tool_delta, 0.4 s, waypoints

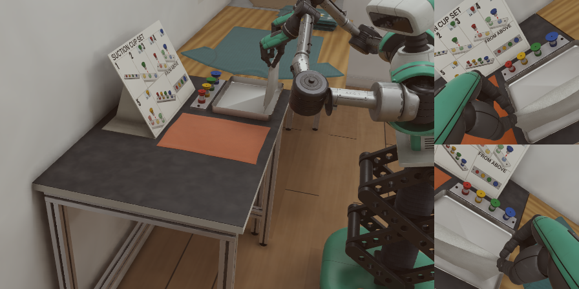R 258 571 1746, -2 99 -14, -97 1 26, 0, tips 15 39 123, 17 53 124, 6 45 63, -10 43 56, -22 42 51. L 207 569 1551, 5 99 13, 96 -1 -28, 0, tips 16 -38 124, 18 -52 124, 7 -45 63, -10 -43 56, -22 -42 51. Base. Camera 772, 2 50 87, 100 -4 0

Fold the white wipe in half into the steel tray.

R502500500500500500500t501507498i501492497m500499501r500500500l500500501 L498500500500500500500t501490496i501508497m500500500r500500500l501500500 B498486500
